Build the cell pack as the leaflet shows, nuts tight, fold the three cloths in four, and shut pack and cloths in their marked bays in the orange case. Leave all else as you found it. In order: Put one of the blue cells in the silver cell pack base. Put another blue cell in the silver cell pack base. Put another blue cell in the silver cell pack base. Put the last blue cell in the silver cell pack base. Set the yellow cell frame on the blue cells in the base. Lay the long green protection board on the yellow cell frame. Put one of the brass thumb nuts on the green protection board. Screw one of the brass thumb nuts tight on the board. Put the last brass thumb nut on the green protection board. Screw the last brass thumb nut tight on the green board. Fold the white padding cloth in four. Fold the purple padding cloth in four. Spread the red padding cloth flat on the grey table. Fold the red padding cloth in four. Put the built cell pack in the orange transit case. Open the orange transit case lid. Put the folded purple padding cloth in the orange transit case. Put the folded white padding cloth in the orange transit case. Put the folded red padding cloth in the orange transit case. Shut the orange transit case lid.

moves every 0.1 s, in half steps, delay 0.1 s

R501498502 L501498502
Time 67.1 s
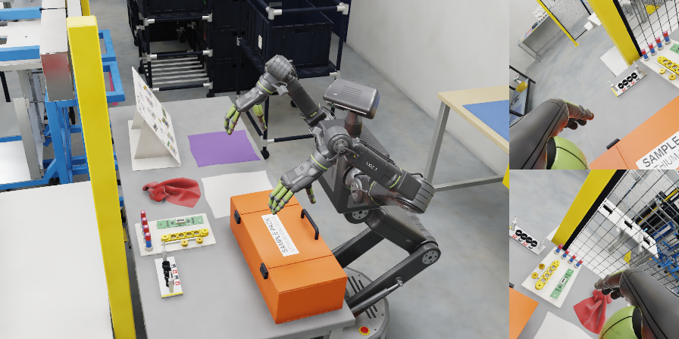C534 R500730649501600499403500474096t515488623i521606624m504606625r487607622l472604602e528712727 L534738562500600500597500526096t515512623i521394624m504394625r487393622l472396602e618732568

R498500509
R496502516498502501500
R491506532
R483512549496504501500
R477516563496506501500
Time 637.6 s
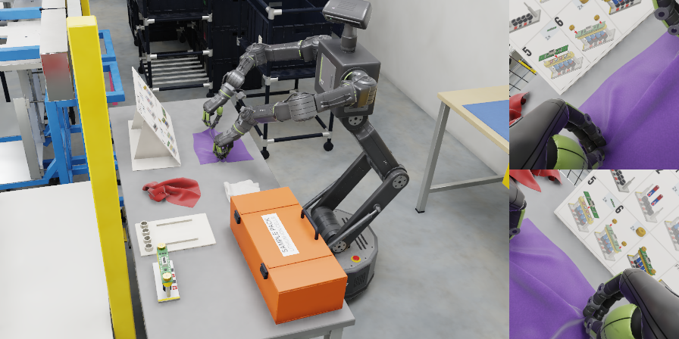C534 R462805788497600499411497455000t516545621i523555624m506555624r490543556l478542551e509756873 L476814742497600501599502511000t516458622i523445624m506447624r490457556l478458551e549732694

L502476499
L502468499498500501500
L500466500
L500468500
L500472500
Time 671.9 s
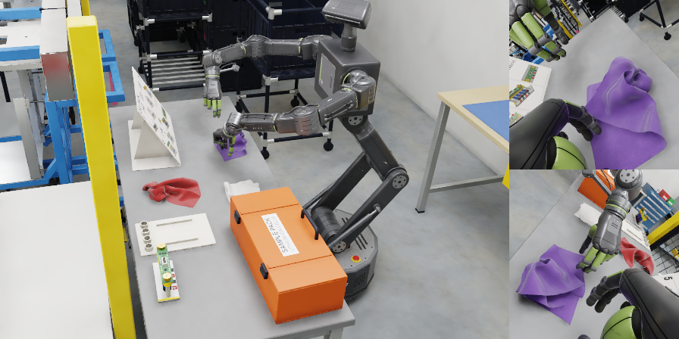C534 R466791791501600496508496400036t515521624i524573625m507572625r490540566l478539559e508747875 L480810748498600503545504411043t515482625i524424626m507424626r490460566l478461559e553743689

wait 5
R504496499 L502496499
hold
hold
R502498499
hold
L503502503
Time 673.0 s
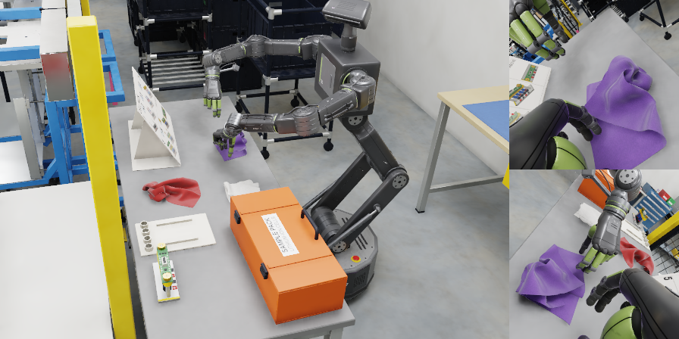C534 R466790791500600496508496400037t515521624i524573625m507572625r490540566l478539559e508747875 L479810748498600503545504411043t515482625i524424626m507424626r490460566l478461559e553743689

L503508511
L504510513
L502508508
L502506501
L502504499
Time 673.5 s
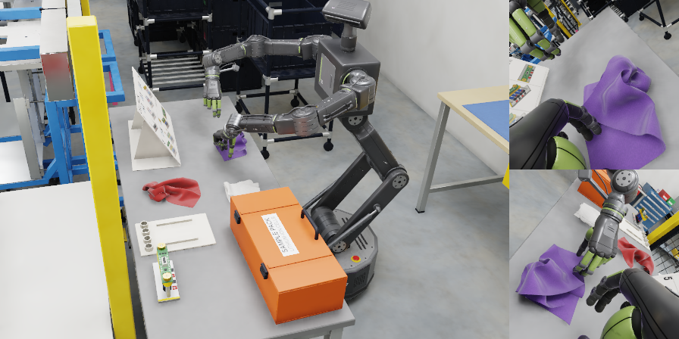C534 R466790791501600496508496400037t515521624i524573625m507572625r490540566l478539559e508747875 L480812750498600503545504411043t515482625i524424626m507424626r490460566l478461559e552744690

L502504499
L502506499
hold
hold
Lt500499500
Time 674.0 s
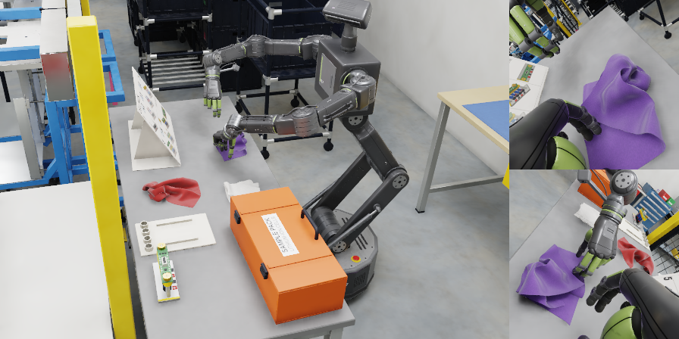C534 R466790791500600496508496400037t515521624i524573625m507572625r490540566l478539559e508747875 L479813749498600503545504411043t515482625i524424626m507424626r490460566l478461559e552744691

hold
Lt499499500
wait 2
L502504501498500499500
L502504501495502497500
L502504501495502497500
hold
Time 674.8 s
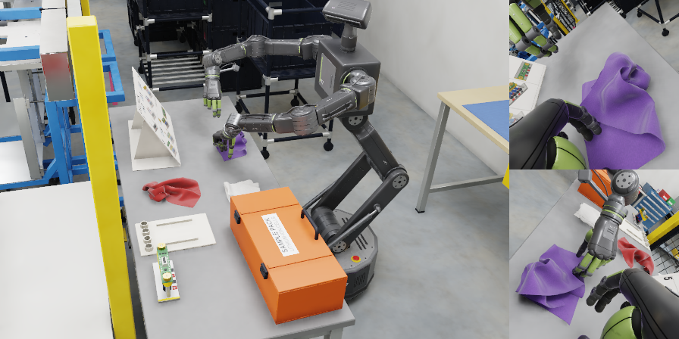C534 R466790791501600496508496400037t515521624i524573625m507572625r490540566l478539559e508747875 L479813749499600500545500411042t515481624i524424626m507424626r490460566l478461559e551744691

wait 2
L504504499i500501500
hold
Li499501500
hold
Lm499500500
Lt500495499i500502499m500502499
Lt501488498i500506499m500506499r500500498l501500498
Lt502481496i500509499m500509498r500500497
L504504501t502483496i499509499m500508498l501499497
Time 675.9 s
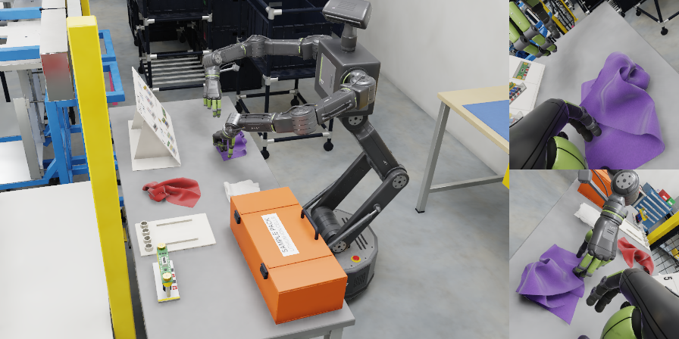C534 R466790791500600496508496400037t515521624i524573625m507572625r490540566l478539559e508747875 L479813749500600500545500411035t515477624i523427625m506427624r490460566l478461559e551743692

L504504501t500492498i500506499m500505499r500500497
Lt499515503i501493501m500493502r500500502l500500502
L504504499i501489502r500500502
L502498499500500500500i501488502
Lt499509501i501490501m500495501r500500502
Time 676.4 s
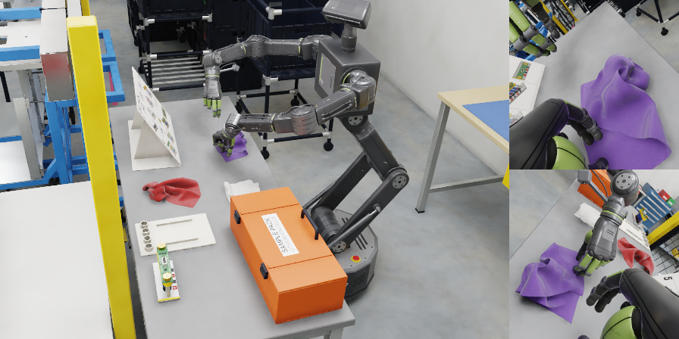C534 R466790791500600496508496400037t515521624i524573625m507572625r490540566l478539559e508747875 L479814750499600500545500411026t516472623i523431624m506430624r490460564l479461558e551744692

Lt499507501i501492501m500497501
Lt499506501
Li500498500m500498501
hold
Lt500501500i500501500m500499500
Lt501490499i499506500m500504499r500500499l500500499
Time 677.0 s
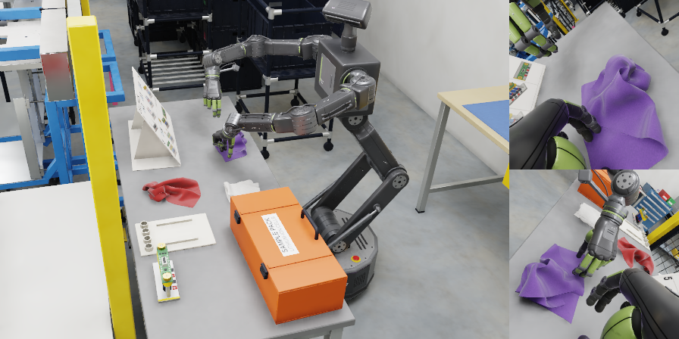C534 R466790791501600496508496400037t515521624i524573625m507572625r490540566l478539559e508747875 L479813750499600500545500411042t515481625i524422626m506426625r490460566l479461559e551744692

L504504501t501481496i499510498m500508497r500500497l500500497
Lt502476494i499512498m500511497l501500497
L504504499i499510498m500509498r500500497
L504504499t499514503i501497501m500494502r500500502l500500502
Li501493502r500500502
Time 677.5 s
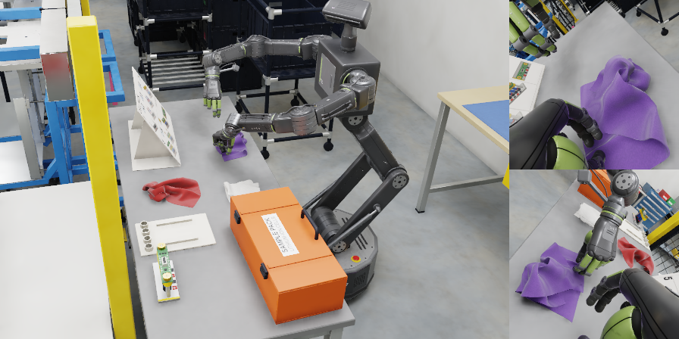C534 R466790791501600496508496400037t515521624i524573625m507572625r490540566l478539559e508747875 L479814750499600500545500411008t517459619i523434624m506436622r490460563l479461556e551744692

L502498499i501490502
Lt500510502i501492502r500500501l500500501
Lt500507501m500498501
Lm500499501
Lt500505500
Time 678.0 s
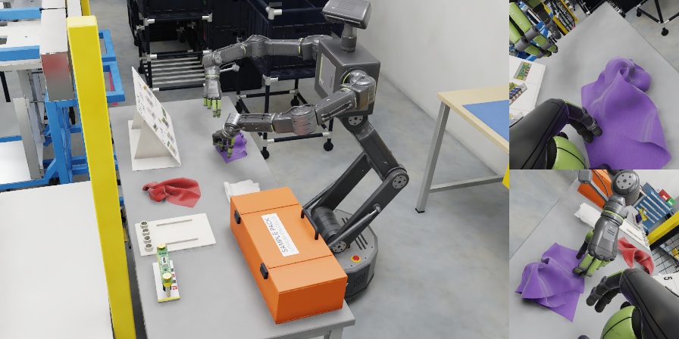C534 R466790791501600496508496400037t515521624i524573625m507572625r490540566l478539559e508747875 L479813750499600500545500411035t515477624i524427626m506427625r490460566l478461559e550744692

Lt500505500i500496500
Lt500505500m500499500
L504504501t500499500i500502500m500501500
L504506501t500490499i499507499m500505499r500500499l501500499
Lt501481497i499511498m500508498r500500497l501500497
L504506499t502477494i499512497m500510497
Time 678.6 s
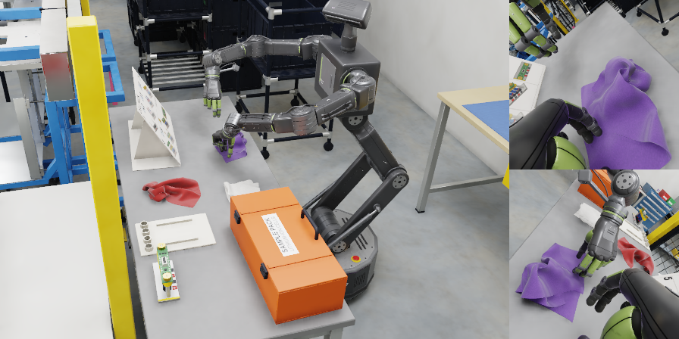C534 R466790791500600496508496400037t515521624i524573625m507572625r490540566l478539559e508747875 L479813750499600500545501411035t515479624i524428626m506429625r490460566l478461559e550744692

L504506499t502482495i499510498m500508498r500500497
Lt500495499i500505500r500500497l501499498
L504504499t499504502i500501501m500500501l501499498
Lt499507503i501499501r500500497l500499498
L504506499t499507503m500499502r500499497l500500498
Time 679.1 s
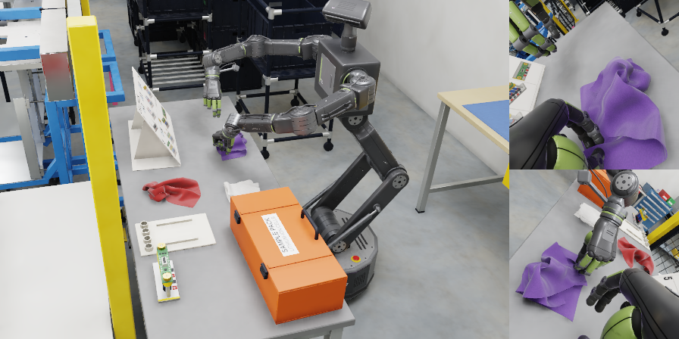C534 R466790791501600496508496400037t515521624i524573625m507572625r490540566l478539559e508747875 L479814750499600500545501411004t516459620i523441623m506439623r490460561l479460555e550744692

Lt499506502i501498501m500499501l500499498
L506508498r500499499l500499499
Lt500506501i500496501m500497501r500500502l500500501
Lt500509502i500493502m500494502r500502503l501501504
Lt500510502i500491502m500493502r500501506l501503504
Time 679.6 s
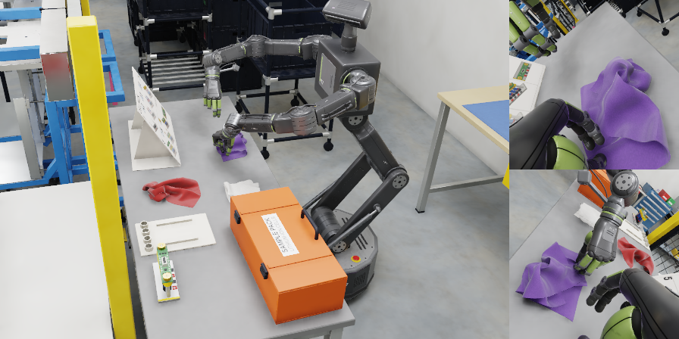C534 R466790791500600496508496400037t515521624i524573625m507572625r490540566l478539559e508747875 L479814750499600500545501411010t515465622i523440624m506439624r490459559l479459553e550744692

Lt499510502i501491502m500493502l500501505
L504508499t499509501i501492501m500494501
Lt500508501i501493501m500495501r500500502l500500502
Lt500507501r500499502l500500501
L506508498t500500501i500498501m500499501
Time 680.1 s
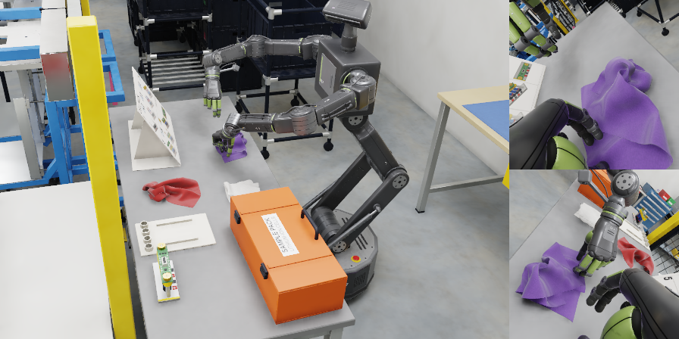C534 R466790791500600496508496400037t515521624i524573625m507572625r490540566l478539559e508747875 L479813750499600500545501411027t515474624i524432625m506432625r490460565l479461559e550744692

Lt501490498i499505499m500504499r500499499l500500499
L505506496t502481495i499509498m500509497r500500497l501500497
Lt502478493i499512497m500510496
L504506499m500508498r500500497l501499497
Lt501493498r500500497l501500497
L504504499t500498500l500500498
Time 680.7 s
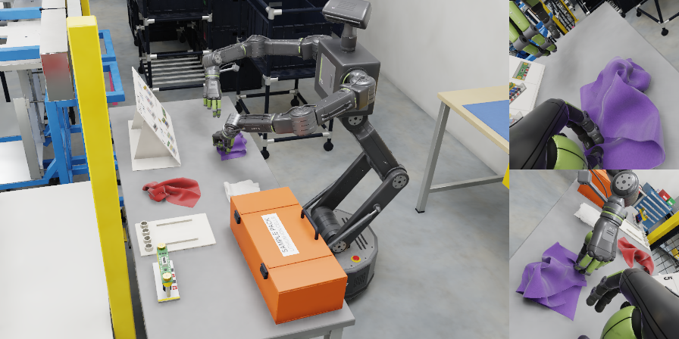C534 R466791791501600496508496400037t515521624i524573625m507572625r490540566l478539559e508747875 L479814750499600500545501411000t517455619i523441623m506441622r490460563l479461556e550744692

Lt500501502i500501501m500500501r500500497l500500498
L504506499t499504502i500500501m500499501l500500498
Lt499506503i500499501m500499501r499500497l500499498
L506508498m500499501
Lt500505502i501497501m500498501r500500501l500500501
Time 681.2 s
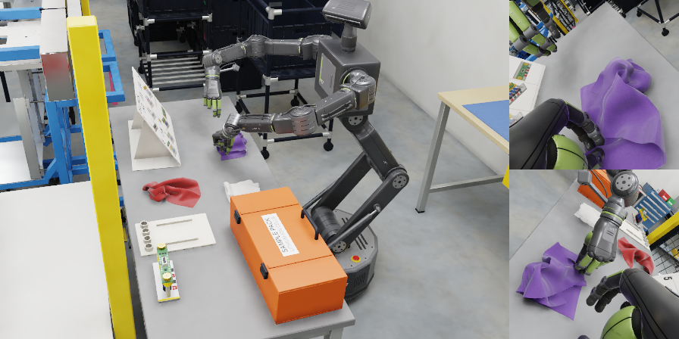C534 R466790791500600496508496400037t515521624i524573625m507572625r490540566l478539559e508747875 L479814750499600500545501411002t516458621i523442623m506441623r490460559l479460553e550744692

L505508496t500507502i501497502m500497502r500501503l500501504
Lt499509502i501496502r500500506l500501507
Lt499505502i501495502r500500506
L506508498t500495499i500499500m500501500r500499503l501500502
Lt501488497i499502499m500504499r500499498l501499498
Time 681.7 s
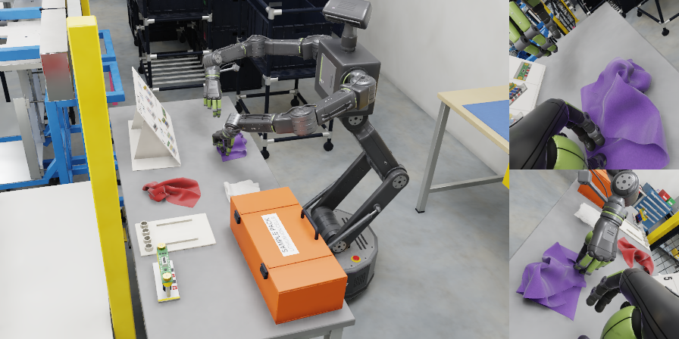C534 R466790791500600496508496400037t515521624i524573625m507572625r490540566l478539559e508747875 L479814750499600500545501411008t515463623i523441624m506440624r490460565l478461559e550744692

Lt501488496i499504499m500505498r500500497
Lt501488496i499505499m500506498r500500497l501500497
Lt501488495i500506499m500506498r500500497l500500498
Lt502486494i499507498m500506498l500500498
Lt502486494m499507498r500500497l500500498
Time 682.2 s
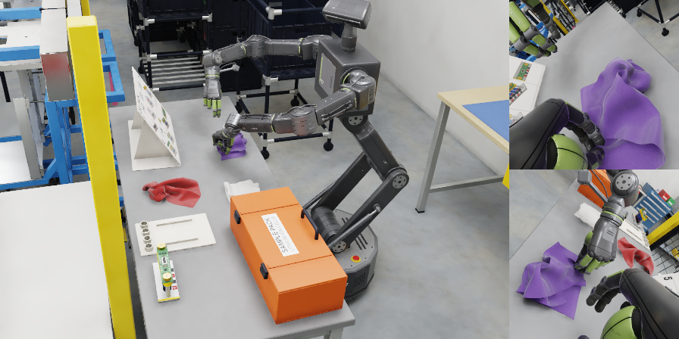C534 R466790791501600496508496400037t515521624i524573625m507572625r490540566l478539559e508747875 L479814750499600500545501411000t516456622i523443624m506444623r490460561l479460555e550744692

Lt502485494i499507497m499507497l500499498
Lr500499497l500499498
Li499508498l500499498
Lm500507497l500499498
Lr499499499
Lt502485493i499508497l500499499
Lt502484493m500508497r500498499
L505506496i499508497
hold
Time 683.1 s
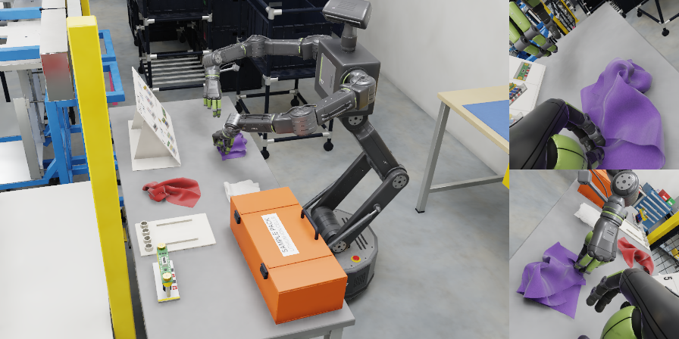C534 R466790791500600496508496400037t515521624i524573625m507572625r490540566l478539559e508747875 L479814750499600501545501411000t516456622i523444624m506445624r490458556l478458551e550744692

Lm499508496
Li498509497
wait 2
L503496497
L505492494
L503482489
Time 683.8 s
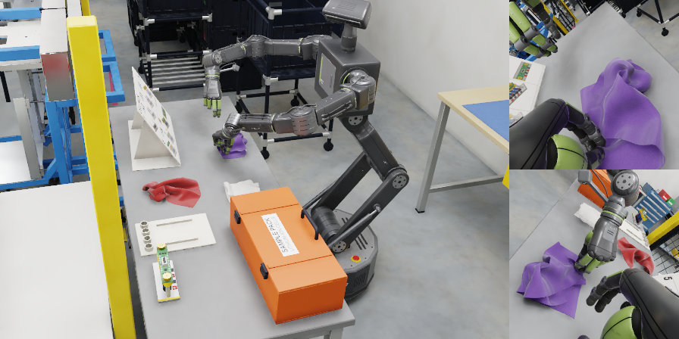C534 R466790791501600496508496400037t515521624i524573625m507572625r490540566l478539559e508747875 L479813750500600500545500411000t516456622i523444625m506445624r490457556l478458551e551744692

L502474485t502483493
L499476477500500500500
L498484467
L497490461
L499494461
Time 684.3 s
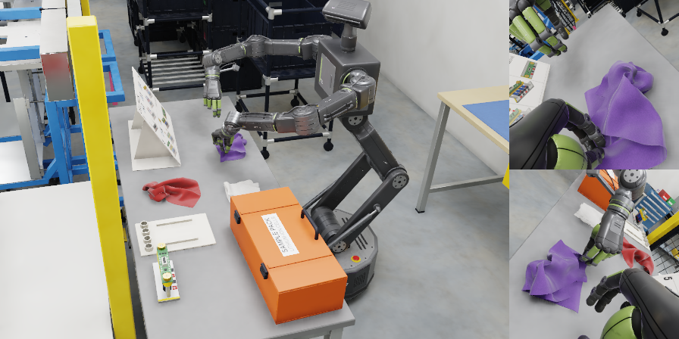C534 R466790791500600496508496400037t515521624i524573625m507572625r490540566l478539559e508747875 L479809744500600500545500411000t516455623i523444625m507445624r490457556l478458551e553743689

L499494461
L499494463m499509496
L500494473e498496501
L499496484e495494504
L500496494e495500504
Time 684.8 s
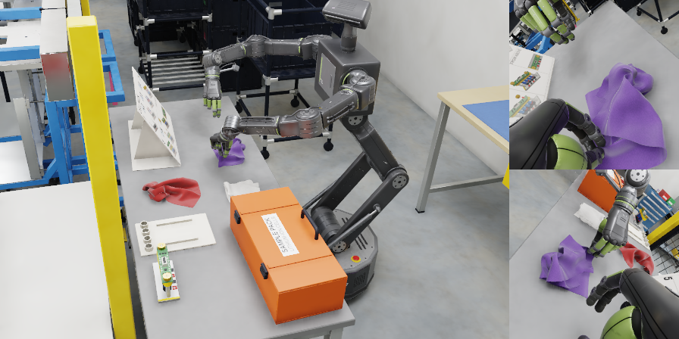C534 R466790791501600496508496400037t515521624i524573625m507572625r490540566l478539559e508747875 L478808734500600500545500411000t516456623i523444625m506445624r490457556l478458551e555743687

hold
hold
L502498499
L502498499
L502492499
L499486498
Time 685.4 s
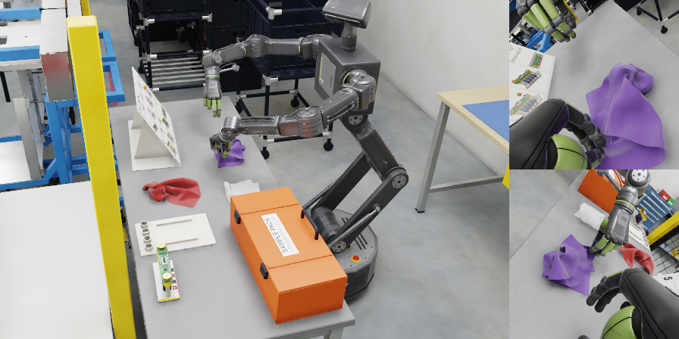C534 R466790791501600496508496400037t515521624i524573625m507572625r490540566l478539559e508747875 L477808733500600500545500411000t516456623i523444625m506445624r490457556l478458551e555743687

L499476496
L496468495
L496464493
L496462493
L496462493
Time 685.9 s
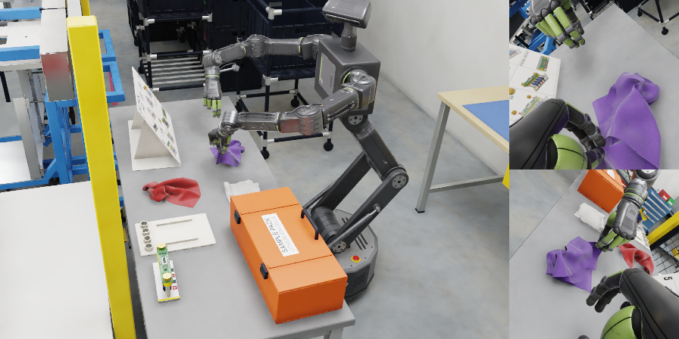C534 R466790791501600496508496400037t515521624i524573625m507572625r490540566l478539559e508747875 L476800731500600500545500411000t516456623i523444625m506445624r490457556l478458551e555740687

L496462495
L496464495
L496466495
L498474494
L499482498
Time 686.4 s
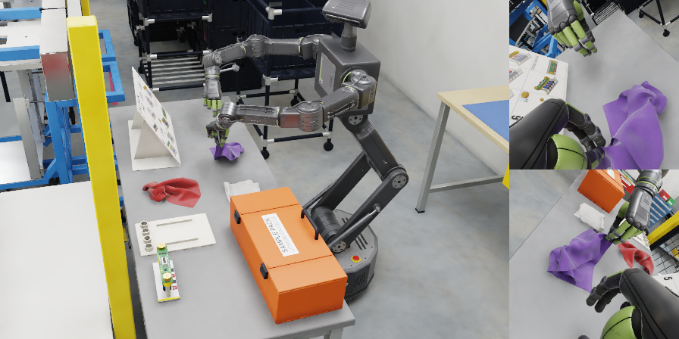C534 R466790791501600496508496400037t515521624i524573625m507572625r490540566l478539559e508747875 L474791730500600500545500411000t516456623i523444625m506445624r490457556l478458551e555737687

L502490499
hold
hold
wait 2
R502502493500498500500
R501506483
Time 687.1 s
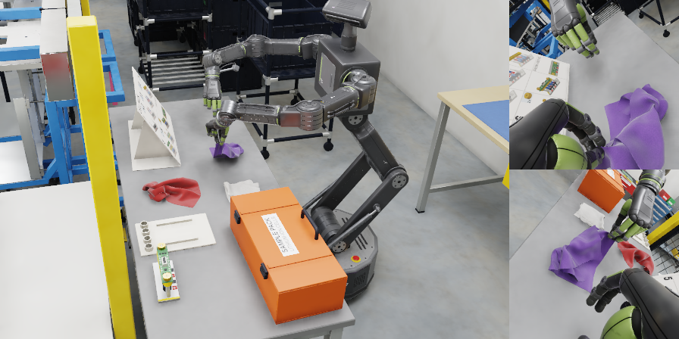C534 R466790791500600496508496400037t515521624i524573625m507572625r490540566l478539559e508747875 L474790729500600500545500411000t516456623i523444625m506445624r490457556l478458551e555736687

R499512469500496500500
R498518459501494502500m500501500
R498520452502492501500
R498520452502492499500t500499500
R500518452500492500500
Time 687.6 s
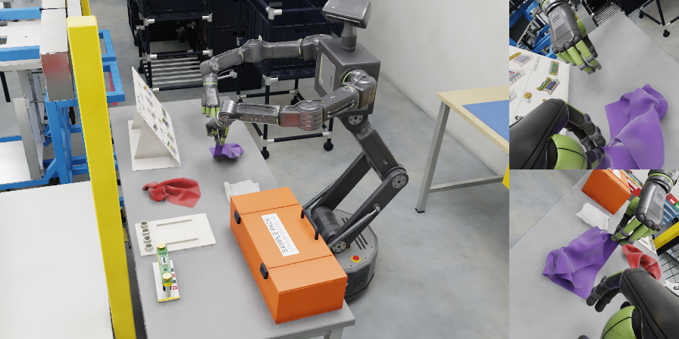C534 R465795781501600497513497401037t515521624i524573625m507573625r490540566l478539559e506749866 L474790729500600500545500411000t516456623i523444625m506445624r490457556l478458551e555736687

R499518454501492502500i500501500
R499520454501494502500
R498520452501494502500
R501520454501494502500
R503520455500496500500
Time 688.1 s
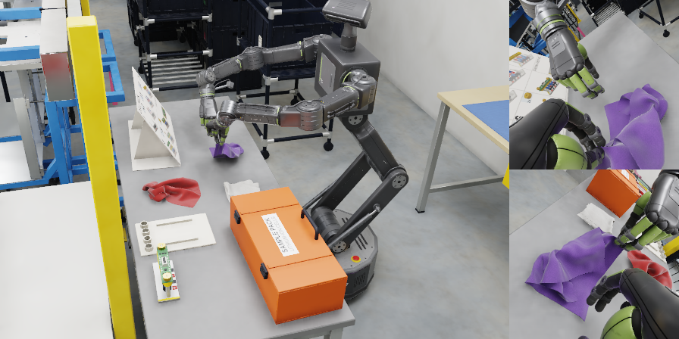C534 R464802767501600498520498402039t515520624i524574625m507573625r490540566l478539559e505752850 L474790729500600500545500411000t516456623i523444625m506445624r490457556l478458551e555736687

R505522455
R508522456
R509524462
R509526468
R508524479
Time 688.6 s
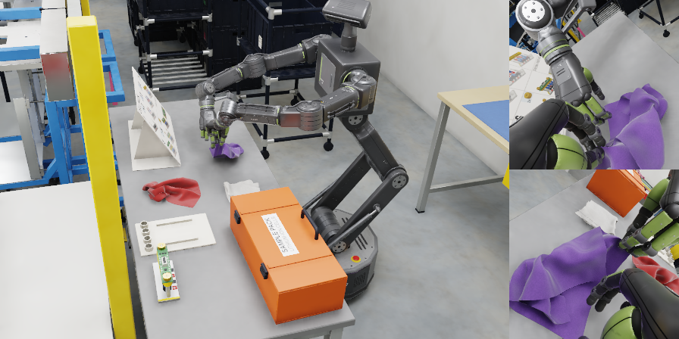C534 R465809755501600498521498402039t515520624i524574625m507573625r490540566l478539559e507754835 L474790729500600500545500411000t516456623i523444625m506445624r490457556l478458551e555736687

R505516488
R501506498
R502500501
hold
hold
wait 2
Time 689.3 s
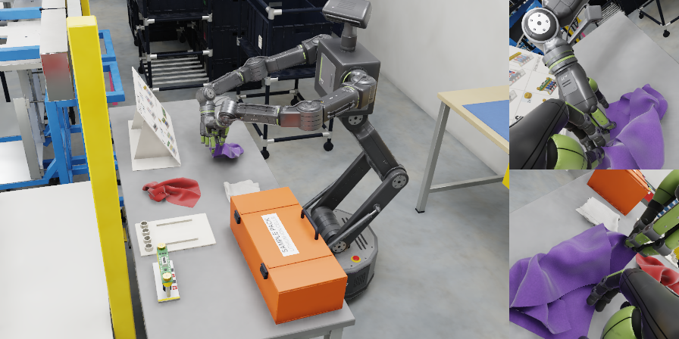C534 R466812752501600498521498402039t515520624i524574625m507573625r490540566l478539559e508756830 L474790729500600500545500411000t516456623i523444625m506445624r490457556l478458551e555736687

R504496505
hold
R502498506
hold
hold
hold
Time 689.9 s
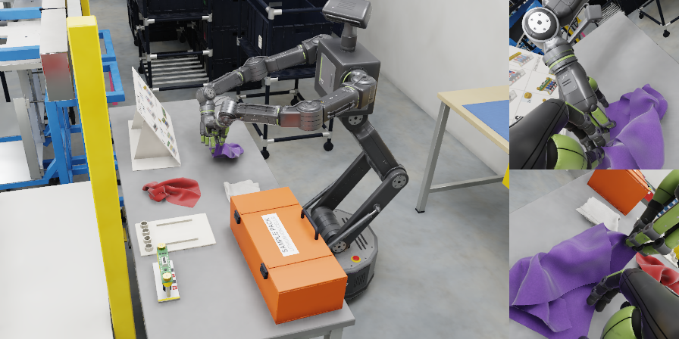C534 R465812753501600498521498402039t515520624i524574625m507573625r490540566l478539559e508756831 L474790729500600500545500411000t516456623i523444625m506445624r490457556l478458551e555736687

R505500503
R509506502
R509510502
R507508502
R504504501
R502504501
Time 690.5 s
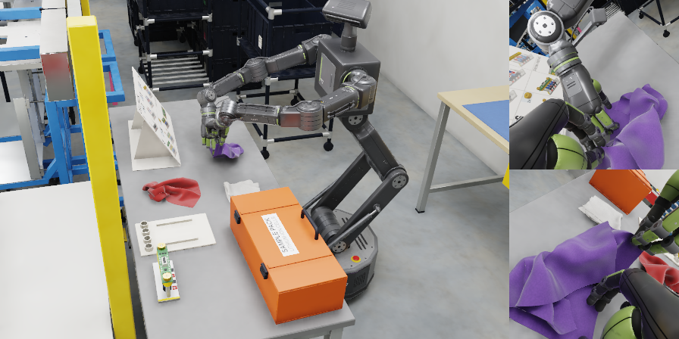C534 R467815752501600498521498402039t515520624i524574625m507573625r490540566l478539559e509757831 L474790729500600500545500411000t516456623i523444625m506445624r490457556l478458551e555736687

R503504503
R503506503
hold
Rt501501501
R501504504
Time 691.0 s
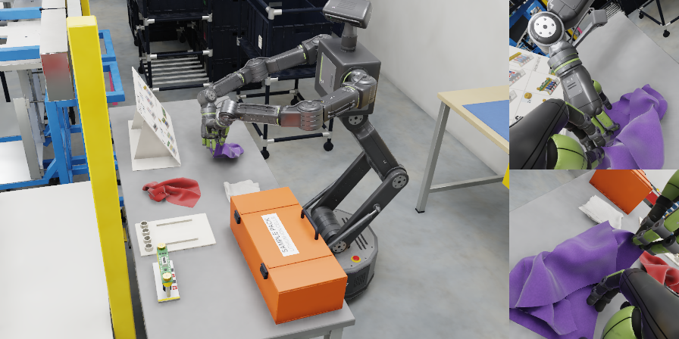C534 R467815752501600498521498402039t515519624i524574625m507573625r490540566l478539559e509758830 L474790729500600500545500411000t516456623i523444625m506445624r490457556l478458551e555736687

hold
R503506503498498501500
hold
R504506505
Rt500502500 L501498502
hold
R501506504502500499500t500499500i500502500m500503500
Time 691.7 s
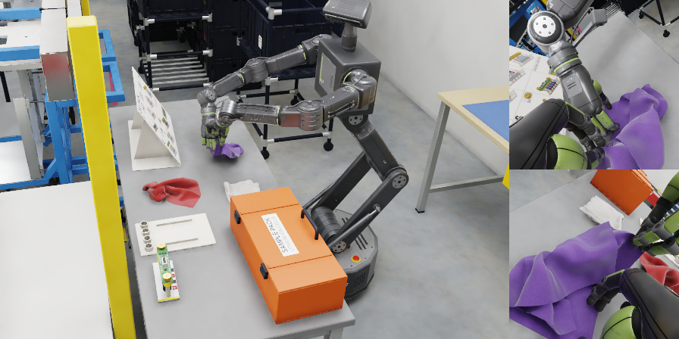C534 R467815752500600498522498402039t515519625i524574625m507573625r490540566l478539559e509757830 L474790729500600500545500411000t516456623i523444625m506445624r490457556l478458551e555736687

R503506503504500501500
R503506503504500501500t500501500i500499500m499500500
hold
Rt500505499m500499500
Rt501514497i499495499m500495499r500500498l501500498
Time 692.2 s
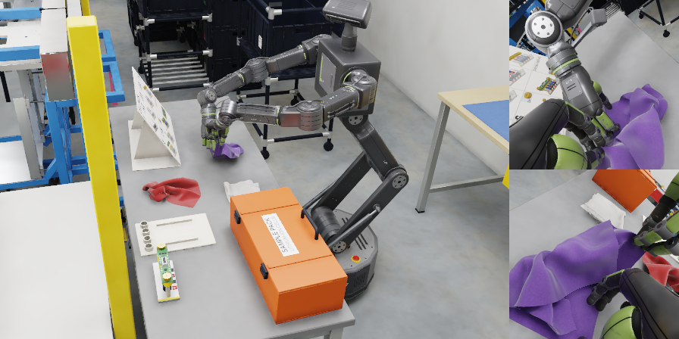C534 R467815752500600501522501402040t515519625i524574625m506574625r490540566l478539559e509757829 L474790729500600500545500411000t516456623i523444625m506445624r490457556l478458551e555736687

Rt501522495i499490499m500491498r500500497
R504506505t501521494i499489498m500490497r500500497l501500497
Rt500510498i500493499m500494499r500500497
R502506506t500500501i500498500r500500497l500500498 Li498509496
Rt499494503m500501502r500500497l500500498
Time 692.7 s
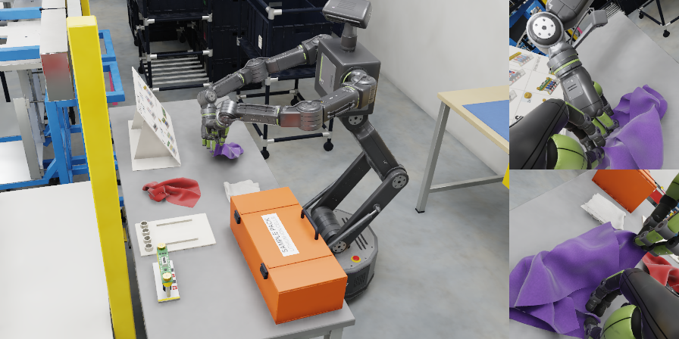C534 R467815752500600501522501402007t516542619i523564623m506564622r490540562l479539556e509757829 L474790729500600500545500411000t516455623i523444625m506445624r490457556l478458551e555736687

Rt499493503i500501502r500500497l500501498
R502506506t499494502r500501498l500501498
R502508506m500501501
Rt500496501i501502501r499501500
Rt500494501i501504501m500503501r500500503l500500502
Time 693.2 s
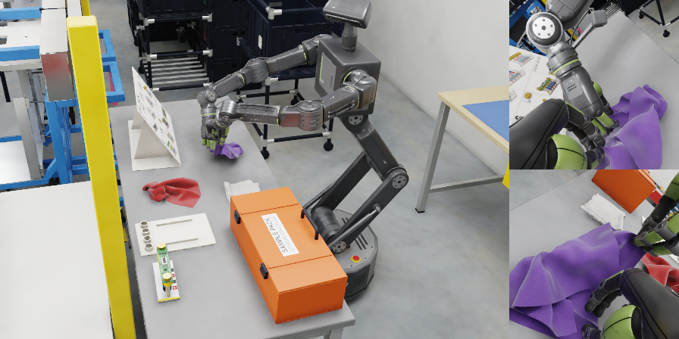C534 R467815752500600500522500402015t515534623i523563624m506565624r490541559l479540553e509757828 L474790729500600500545500411000t515455623i523444625m506445624r490457556l478458551e555736687

R502508508t500490501i501507501m500505501r500499504l500499503
Rt500490501m500506501r500500503l500499503
Rt500490501i501508501m500505501r500500502
R504506505t500492501i500507501m500505501r500500502l500500502
Ri500507501r500500502
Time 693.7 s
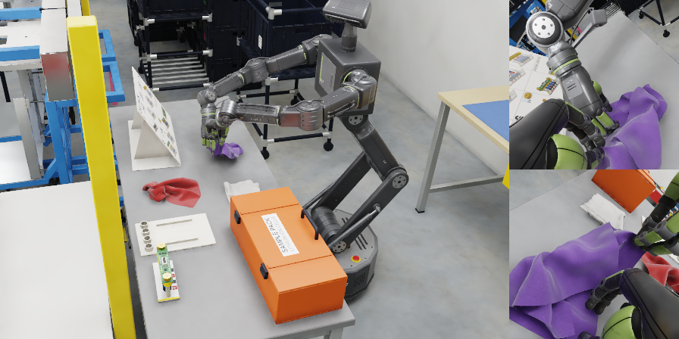C534 R467815752500600500522500402029t515524624i524568625m506569625r490540563l478539556e509757829 L474790729500600500545500411000t515455623i523444625m506445624r490457556l478458551e555736687

Rt500495501r500500502l500500502
Rt500504500i501500500m500499500r500500502l501500502
Rt501513498i500495500m500495499r500500499l501500500
Rt502521494i499491498m500491497r500500497l501500497
Rt502521494i499490498m500491497l501500497
R502506506i499492498m500493498r500500497
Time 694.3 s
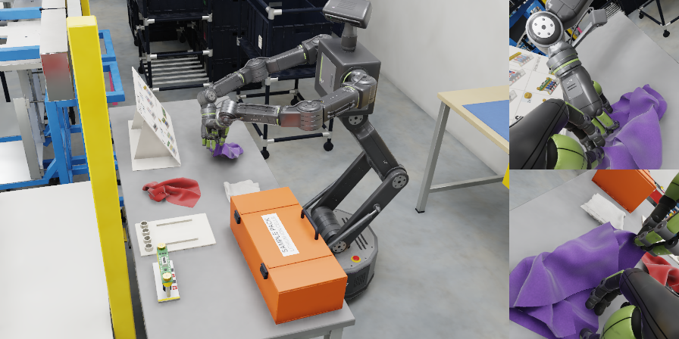C534 R467815752500600501522501402017t516534622i523566624m506566624r490540564l479539558e509757829 L474790729500600500545500411000t515455623i523444625m506445624r490457556l478458551e555736687

Rt500501500i500497500m500498500r500500497l500500498
R502506506t499494503i500500501m500501502l500500498
Rt499492504r500500497l500500498
Rt499493503i501502501l500501498
Ri501501501m500501501r499501499
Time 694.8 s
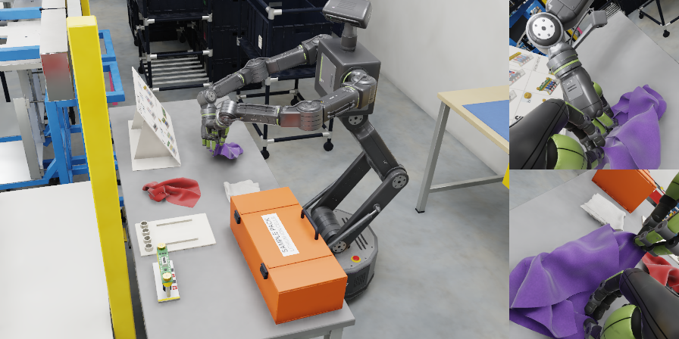C534 R467815752500600500522500402006t516540621i523560623m506561623r491540560l479540554e509757828 L474790729500600500545500410000t515455623i523444625m506445625r490457556l478458551e555736687

Rt500496501i501502501
Rt499494501i500503501m500503501r500500502l500500502
Rt499491502i500505502m500505502r500500506l500499506
Rt499491502i500506502
Rt500492502m500505502r500500504
